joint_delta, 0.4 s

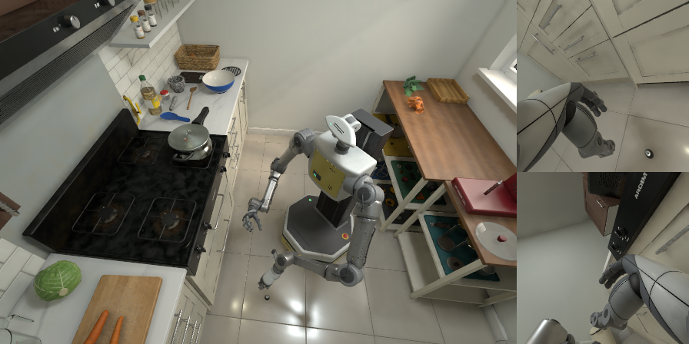R joints 4 26 -38 91 1 34 83, 539 -70 647, 17 99 0, 80 -14 59, 58, tips 13 14 134, 25 88 135, 7 88 135, -11 43 71. L joints 39 38 -81 90 7 -59 93, 615 164 428, 0 0 -100, -100 -9 0, 57, tips 13 -15 134, 25 -88 135, 7 -87 135, -11 -43 71. Torso joints 504. Base. Camera 865 480 1935, -35 -54 -77, -83 56 -1

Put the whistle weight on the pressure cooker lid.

R500501500505501496499499t500500500i500500500m500500500r500500500 L503503497504502498502500t500500500i500500500m500500500r501500500 T487 B500500500
